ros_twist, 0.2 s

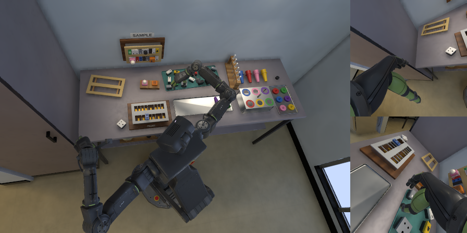R 414 -361 111, 0 0 -100, 38 92 0, 56, tips 15 11 124, 23 82 125, 6 82 125, -10 40 66, -22 39 60. L 302 356 306, 0 0 -100, -100 0 0, 96, tips 15 12 123, 21 -106 124, 4 -106 125, -13 -107 122, -28 -104 102. Base. Camera -131 301 1377, 26 -35 -90, -63 -77 11

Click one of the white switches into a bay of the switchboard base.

right_twist: {linear: {x: 0.033, y: -0.275, z: 0.002}, angular: {x: 0.01, y: 0.01, z: -1.25}}
right_gripper: {position: 0.056}
right_thumb: {thumb_x: 0.000, thumb_y: 0.000, thumb_z: 0.000}
right_index: {index_x: 0.000, index_y: 0.000, index_z: 0.000}
right_middle: {middle_x: 0.000, middle_y: 0.000, middle_z: 0.000}
right_ring: {ring_x: 0.000, ring_y: 0.000, ring_z: 0.000}
right_little: {little_x: 0.000, little_y: 0.000, little_z: 0.000}
left_twist: {linear: {x: -0.002, y: -0.002, z: 0.001}, angular: {x: 0.00, y: 0.00, z: 0.00}}
left_gripper: {position: 0.096}
left_thumb: {thumb_x: 0.000, thumb_y: 0.000, thumb_z: 0.000}
left_index: {index_x: 0.000, index_y: 0.000, index_z: 0.000}
left_middle: {middle_x: 0.000, middle_y: 0.000, middle_z: 0.000}
left_ring: {ring_x: 0.000, ring_y: 0.000, ring_z: 0.000}
left_little: {little_x: 0.000, little_y: 0.000, little_z: 0.000}
cmd_vel: {linear: {x: 0.000, y: 0.000}, angular: {z: 0.00}}
